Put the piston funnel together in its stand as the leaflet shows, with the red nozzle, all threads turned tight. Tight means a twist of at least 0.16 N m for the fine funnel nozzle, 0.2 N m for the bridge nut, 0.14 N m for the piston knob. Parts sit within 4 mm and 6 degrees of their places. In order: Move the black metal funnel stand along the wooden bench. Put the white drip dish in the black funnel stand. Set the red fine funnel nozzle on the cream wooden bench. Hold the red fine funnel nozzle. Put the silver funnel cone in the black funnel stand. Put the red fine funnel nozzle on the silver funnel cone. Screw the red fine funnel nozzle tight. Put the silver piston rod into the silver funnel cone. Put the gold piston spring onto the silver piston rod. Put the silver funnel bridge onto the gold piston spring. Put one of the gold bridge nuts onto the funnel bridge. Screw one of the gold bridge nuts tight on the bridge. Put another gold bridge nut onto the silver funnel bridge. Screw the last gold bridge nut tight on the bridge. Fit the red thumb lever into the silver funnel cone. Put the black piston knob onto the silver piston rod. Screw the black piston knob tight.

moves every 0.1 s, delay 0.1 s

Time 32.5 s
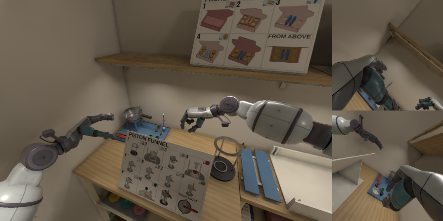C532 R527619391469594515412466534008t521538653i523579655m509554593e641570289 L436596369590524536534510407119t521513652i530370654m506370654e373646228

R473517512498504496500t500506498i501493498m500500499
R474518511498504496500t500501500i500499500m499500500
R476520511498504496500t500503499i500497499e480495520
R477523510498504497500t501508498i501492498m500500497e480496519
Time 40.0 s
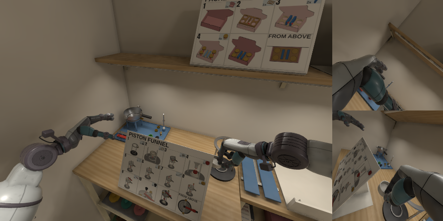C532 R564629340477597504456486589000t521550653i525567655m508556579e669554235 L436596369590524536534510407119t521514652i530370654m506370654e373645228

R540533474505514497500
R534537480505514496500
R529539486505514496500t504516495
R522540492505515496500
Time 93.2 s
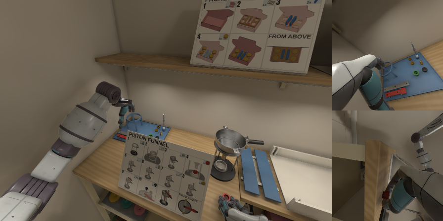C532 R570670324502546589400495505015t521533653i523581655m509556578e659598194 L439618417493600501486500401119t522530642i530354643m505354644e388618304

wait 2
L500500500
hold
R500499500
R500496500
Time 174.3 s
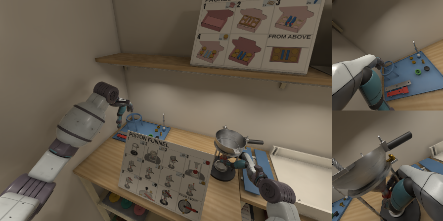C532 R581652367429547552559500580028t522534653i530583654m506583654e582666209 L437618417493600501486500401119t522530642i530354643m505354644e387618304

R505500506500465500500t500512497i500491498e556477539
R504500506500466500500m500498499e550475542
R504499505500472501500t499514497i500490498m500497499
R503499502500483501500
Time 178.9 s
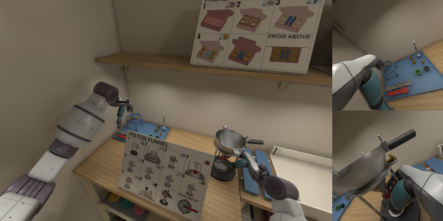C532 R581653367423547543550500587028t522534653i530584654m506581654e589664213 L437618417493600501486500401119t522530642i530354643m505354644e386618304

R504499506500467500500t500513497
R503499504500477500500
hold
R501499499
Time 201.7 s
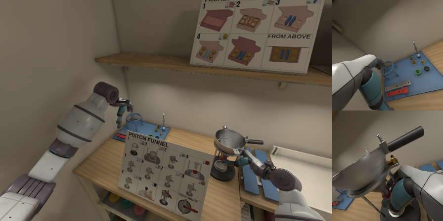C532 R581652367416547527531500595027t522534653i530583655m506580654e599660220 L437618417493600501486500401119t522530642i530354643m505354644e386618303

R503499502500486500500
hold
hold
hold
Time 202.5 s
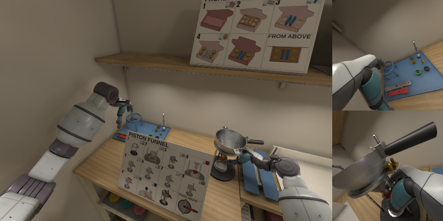C532 R582652367412547506507500600029t522533653i530585655m505581654e607654230 L437618417493600501486500401119t522530642i530354643m505354644e386618303

Rt500499500m500501500
Rt500499500i500501500m500501500
Rt500496500i500503500m500504500
Ri500504500m500505500
Ri500502500
Ri500499500
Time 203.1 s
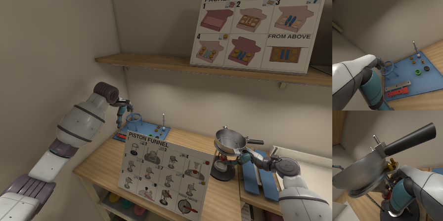C532 R582652367412547506507500600037t522530653i531589655m505586654e607654230 L437618417493600501486500401119t522530642i530354643m505354644e386618303

R499500499500505500500t500499500
R499500497500516500500
R497500495500526500500i499500500m501501500
R496500493500531500500e466519456
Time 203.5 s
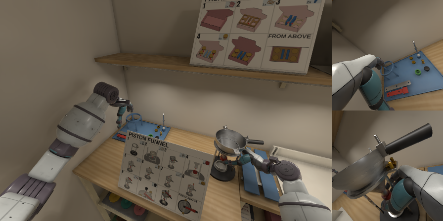C532 R582652367414547518521500598038t522529653i530587655m505587654e605656225 L437618417493600501486500401119t522530642i530354643m505354644e386618303

R495499493501533500500e460519459
R495499495501533500500e442521469
R494500496501531500500e435520479
R495499498501521500500e452512488
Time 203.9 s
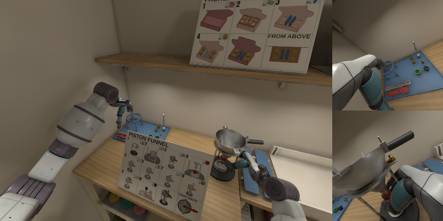C532 R581652366430547554561500579039t522528653i529588655m506588654e589664210 L437618417493600501486500401119t522530642i530354643m505354644e386618303

R497501499500510500500e479505495
hold
hold
R501500500
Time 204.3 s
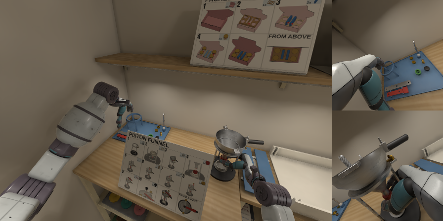C532 R581652366438547563572500570039t522528653i529588655m506588654e577667207 L437618417493600501486500401119t522530642i530354643m505354644e386618303

hold
hold
R500500500
R501500500
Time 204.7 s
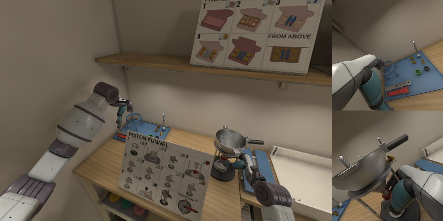C532 R581652366438547563572500570039t522528653i529588655m506588654e577667207 L437618417493600501486500401119t522530642i530354643m505354644e387618303

hold
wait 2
Rt500503500i500496500m500498500
Rt500505500i500494500m500495500
Ri500494500
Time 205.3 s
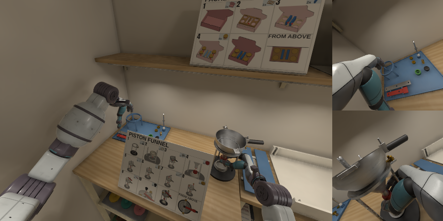C532 R581652366438547563572500570038t522529653i529587655m506588654e577667207 L437618417493600501486500401119t522530642i530354643m505354644e386618303

Rt499504500i500498499m500495500
Rt499499500i500499499m500495500
Rm500495500
Rt500503500i500497500m499500500
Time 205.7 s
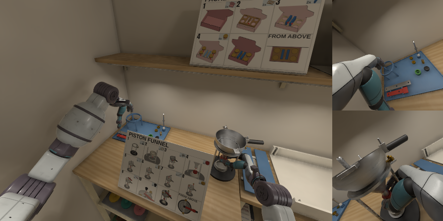C532 R581652366438547563572500570031t522532654i530584655m506582655e577667207 L437618417493600501486500401119t522530642i530354643m505354644e386618303

Rt501509498i500494499m500500499
Rt501511498i500494499m500500499
Rt500508498i500495499m500499499
Rt500508498
Rt500509498i500494498m500498499
R501500501500495500500t501510498i500493498e508498502
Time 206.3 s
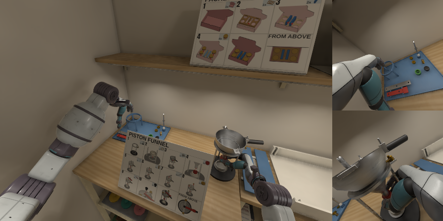C532 R581652366438547563572500570029t522533653i530583655m506581654e577667207 L437618417493600501486500401119t522530642i530354643m505354644e386618303

R502501502500484500500e526494510
R504501504500474500500t501511498m500498500e546488518
R506501505500468500500t501512497i500491498m500497499e546486531
R506500506500465500500t500513497i500490498e546482540
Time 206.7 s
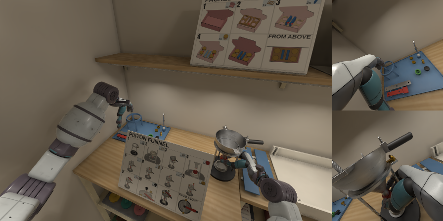C532 R581652367428547551557500582028t522534653i530584654m506581654e586665211 L437618417493600501486500401119t522530642i530354643m505354644e387618303

R504499506500465500500e545479544
R503499506500469500500
R503499503500480500500
R502499501500491500500
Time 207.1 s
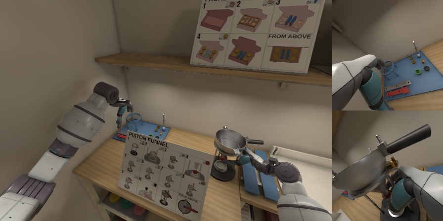C532 R581652367413547513515500599027t522534653i530584655m505580654e603657227 L437618417493600501486500401119t522530642i530354643m505354644e386618303

hold
hold
Rt500510498i499491498
Rt500503499i500496499m500499500
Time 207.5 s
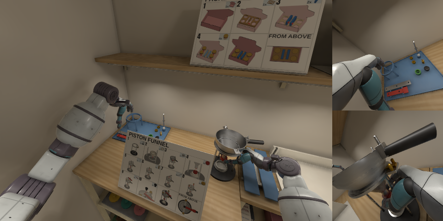C532 R582652367412547506507500600027t522535653i530584655m505581654e606655230 L437618417493600501486500401119t522530642i530354643m505354644e387618303

Rt500499500i501500500m500500499
Ri500501500m500501500
Rt500499500
Rt500499500i500501500m500501500
Rt500497500i500502500m500503500
Rt500496500i500503500m500504500
Rt500497500m500503500
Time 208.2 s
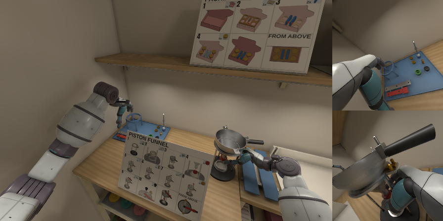C532 R582652367412547506507500600034t522531653i531587655m505584654e606655230 L437618417493600501486500401119t522530642i530354643m505354644e386618303

Rt500498500i500500499m500502500
R500500500500501500500
R499500498500511500500
R498500496500522500500i499499500
R497501493500530500500m501501500
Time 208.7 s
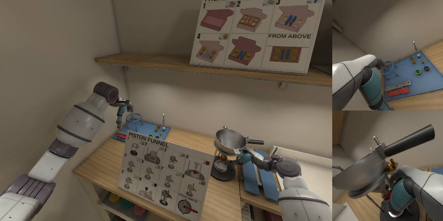C532 R582652367412547510512500599038t521529653i531588654m505587654e604656228 L437618417493600501486500401119t522530642i530354643m505354644e386618303

R496499493500533500500e463518456
R495499494501534500500e448519463
R495499495501533500500e436519473
R495499497501526500500e443515483
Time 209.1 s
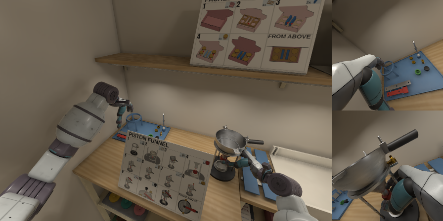C532 R582652367425547546553501585038t521529653i530587654m506588654e589664212 L437618417493600501486500401119t522530642i530354643m505354644e386618304

R497500498500514500500e470507492
R500500500500505499500
hold
hold
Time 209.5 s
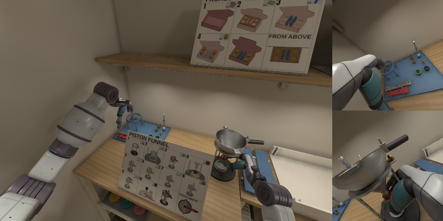C532 R582651366438547563571500570038t521529653i530587654m506588654e575667208 L437618417493600501486500401119t522530642i530354643m505354644e387618303

Rt500503500i500498500m500498500
Rt500505500i500496500m500496500
R499500500i500496500
Rt500504500i500496500m500496500
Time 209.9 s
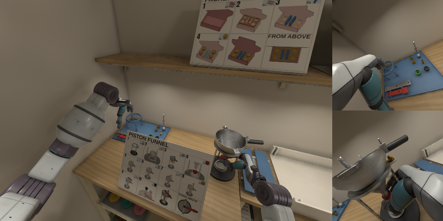C532 R581652366439547563572500570034t522531653i530585654m506586654e574667208 L437618417493600501486500401119t522530642i530354643m505354644e386618303

Rt500499500i500501500m500496500
Ri500501500m500496501
Rm500499501
Rt500505499i500496499m500500499
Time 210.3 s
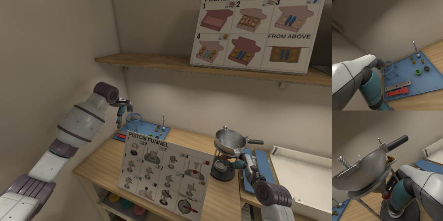C532 R581652366439547563572500570031t521531653i530585655m506582655e574667208 L437618417493600501486500401119t522530642i530354643m505354644e386618303

Rt500509499i500493499m500499499
Rt500507499i500495499m500499499
Rt500507498i500495499
Rt501508498i500494499m500498499
R501501501500495500500t501509498e510498502
R503501503500484500500m500497499e535492507
R505501504500474500500t501511498i500492498e557485515
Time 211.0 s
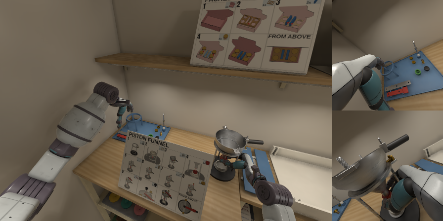C532 R581652366436547560568500573028t522534653i530583655m506582654e576667208 L437618417493600501486500401119t522530642i530354643m505354644e387618303

R506502505499468501500t501512497m500497499e554484528
R506501506499465501500t501513497i500490497m500497499e548482539
R504499506500466500500t499513497e545479544
R504499506500469500500
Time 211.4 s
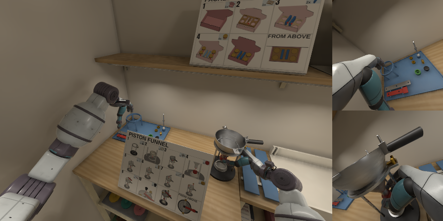C532 R581652367416547526530500595027t523535653i530583654m506580653e595661218 L437618417493600501486500401119t522530642i530354643m505354644e386618303

R503499503500480500500
R503499501500491500500
hold
hold
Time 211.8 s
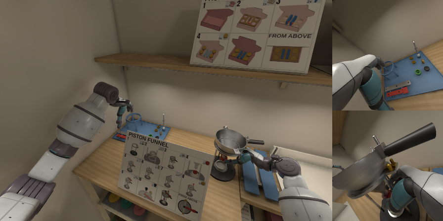C532 R582652367412547506507500600027t522535653i531584654m506581654e606655230 L437618417493600501486500401119t522530642i530354643m505354644e386618303

Rt500510498i499491498m500498500
Rt500503499i500496499m500499500
Rt500499500i501500500m500499500
Ri500501500m500500499
R500500499t500499500m500501500
Rt500499500i499501500m500502500
Rt500497500i500502500m500503500
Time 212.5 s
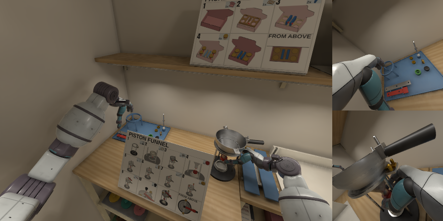C532 R582652367412547506507500600031t522533653i530586655m506583654e606655230 L437618417493600501486500401119t522530642i530354643m505354644e386618303

Rt500497500i500503500m500504500
hold
Rt500498500i500501500
R500500500500501500500t500498500i500499500
R499500498500511500500m500501500
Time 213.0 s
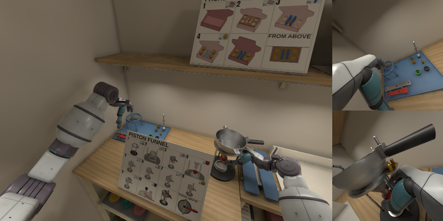C532 R582652367412547506507500600037t522530653i530589655m505586654e606655230 L437618417493600501486500401119t522530642i530354643m505354644e386618303

R498500496500522500500
R496501493500530500500i499499500
R496499493501534500500e462518455
R495499494501534500500e448520463
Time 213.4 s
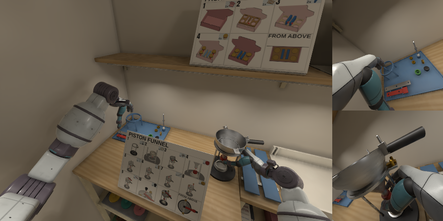C532 R582652367418547532537501593038t522529653i530588655m505587654e599659219 L437618417493600501486500401119t522530642i530354643m505354644e386618303

R495499495501532500500e436520474
R495500497500526500500e443515484
R497499499501515500500e469507492
hold
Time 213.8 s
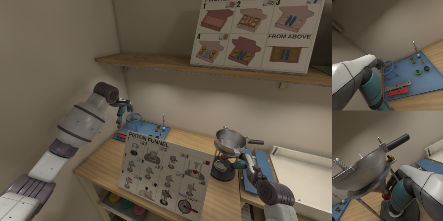C532 R582652366437547562570500571038t522529653i529587655m505587654e578667208 L437618417493600501486500401119t522530642i530354643m505354644e387618303

hold
hold
hold
hold
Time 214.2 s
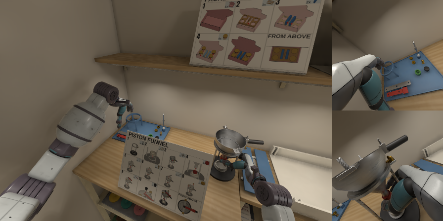C532 R581651366438547564572500570038t522529653i529587655m505587654e575667207 L437618417493600501486500401119t522530642i530354643m505354644e386618303

R499501500
hold
hold
hold
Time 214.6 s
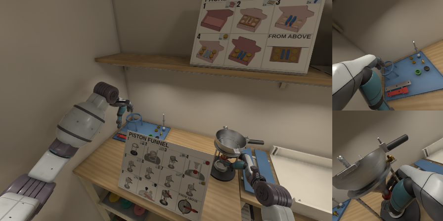C532 R581652366438547564572500570038t522529653i529587655m505587654e575667207 L437618417493600501486500401119t522530642i530354643m505354644e386618303

hold
Rt500501500i500498500m500499500
Rt500504500i500495500m500496500
Ri500495500
Rt499504500i500499500m500496500
Rt499499500m500496500
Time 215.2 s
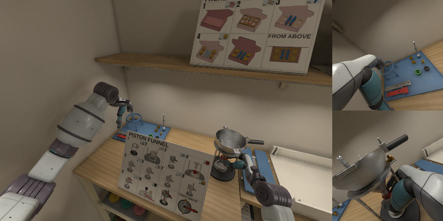C532 R581652366438547564572500570032t522532653i529584655m505584654e575667207 L437618417493600501486500401119t522530642i530354643m505354644e386618303

Rm500496500
Rm500496500
Rt500505499i500496499m501500500
Rt501509498i500493498m500499499
Rt501507499i500495499m500500499
Rt501507499i500495499m500498499
Rt501508499i500494499
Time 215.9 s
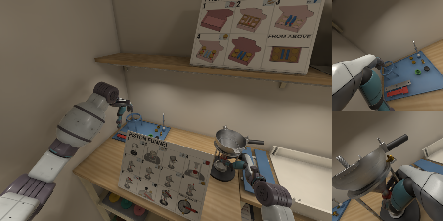C532 R581652366438547563572500570029t521533653i530584654m506581654e575667207 L437618417493600501486500401119t522530642i530354643m505354644e386618303

R500500500500499500500t501509498
R501501501499489500500i500493498m500497499e518496507
R503501503499478500500e539491516
R506501506500469500500t500510498i500491498e550486527
R506501506500464500500t500511497m500497499e557480536
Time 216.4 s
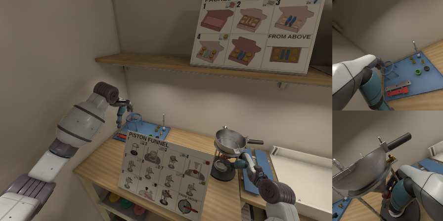C532 R581652367430547554561500579028t522534653i530584654m506581654e583666210 L437618417493600501486500401119t522530642i530354643m505354644e387618304

R505500506500464500500t500513497i500490498e555476542
R504500506500467500500
R503499504500476501500i499490498
R503499501500488501500t499513497
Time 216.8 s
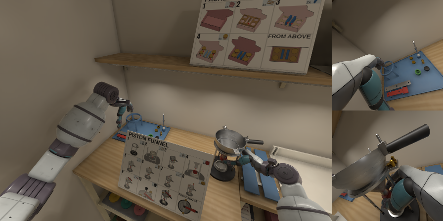C532 R581652367413547515517500598027t523534653i531583654m505579653e603657225 L437618417493600501486500401119t522530642i530354643m505354644e386618303

hold
hold
Rt500511497
Rt500505499i500495499m500499500
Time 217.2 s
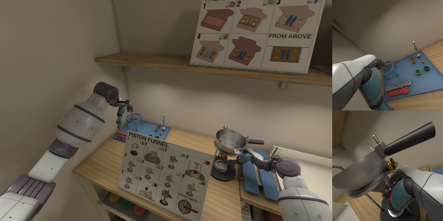C532 R582652367412547506507500600027t522535653i530584655m505580654e606655230 L437618417493600501486500401119t522530642i530354643m505354644e387618303

Rt500499500i500499500
Ri500501500m500501500
Rt500499500
R500500500t500499500
R500500500t500498500i500501500m500502500
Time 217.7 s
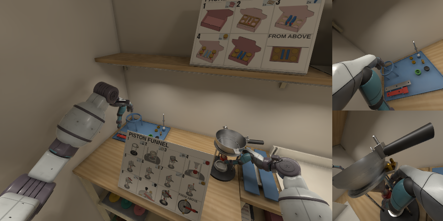C532 R582652367412547506507500600030t522533653i530586655m505581654e606655230 L437618417493600501486500401119t522530642i530354643m505354644e386618303

Rt500496500i500503500m500504500
Ri500503499
Rm500503500
Ri500499500m500502500
R499500499500507500500
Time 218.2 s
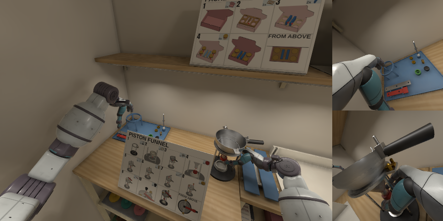C532 R582652367412547506507500600037t522529653i530589654m505585654e606655230 L437618417493600501486500401119t522530642i530354643m505354644e386618303

R498500497500518500500m501501500
R497501494500528500500
R496499493500533499500e465518454
R495499493500534499500m500501501e454519460
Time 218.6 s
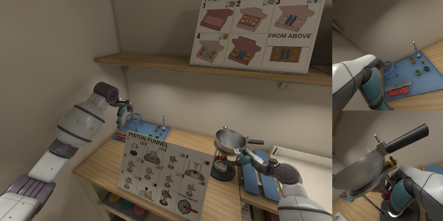C532 R582652367415547524528501596038t522529653i530588655m506587654e600659220 L437618417493600501486500401119t522530642i530354643m505354644e386618303

R495499495501533500500e437521471
R495501496501529500500t500499500e437518480
R496499498501518500500e461510490
Re486503496
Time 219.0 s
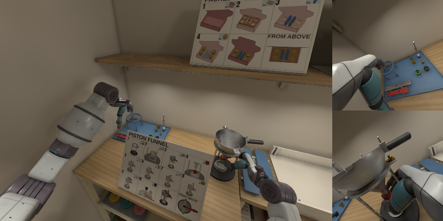C532 R581652366434547559567501574038t522529653i530588655m506588655e579666208 L437618417493600501486500401119t522530642i530354643m505354644e386618303

R501500501500502500500
hold
hold
R499501500t500501501i500496500m500497500
